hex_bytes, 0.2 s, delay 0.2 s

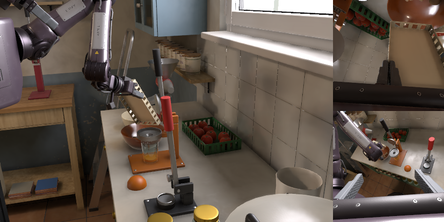R -312 27 828, 39 65 64, 65 30 -70, 110. L -122 373 1281, 61 51 61, -76 18 62, 2. Camera 628, -1 33 94, 100 3 0

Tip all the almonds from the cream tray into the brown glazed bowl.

8008008008008008000008057FB7FD8047F77FFFEF
